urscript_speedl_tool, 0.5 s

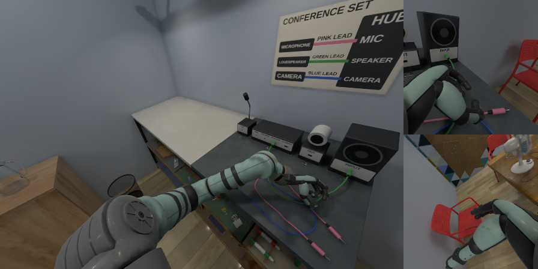R 304 47 -360, 88 29 38, 26 39 -88, 81, tips 13 -10 103, 18 89 104, 3 90 105. L 294 450 213, 34 62 -71, -91 1 -43, 14, tips 14 -21 90, 14 -58 91, 6 -37 62. Base. Head 49 27. Camera 501, -9 56 82, 99 15 0

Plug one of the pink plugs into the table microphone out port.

speedl(in_tool([0.000, 0.001, 0.000, 0.00, 0.00, 0.00]), a=5) # right
rq_move(0) # right
set_thumb([0.000, 0.000, 0.000]) # right
set_index([0.000, 0.000, 0.000]) # right
set_middle([0.000, 0.000, 0.000]) # right
speedl(in_tool([0.000, 0.013, 0.070, -0.23, 0.03, 0.17]), a=5) # left
rq_move(212) # left
set_thumb([0.000, 0.000, 0.000]) # left
set_index([0.000, 0.000, 0.000]) # left
set_middle([0.000, 0.000, 0.000]) # left
set_base([0.000, 0.000, 0.000])
set_head([0.00, 0.00])
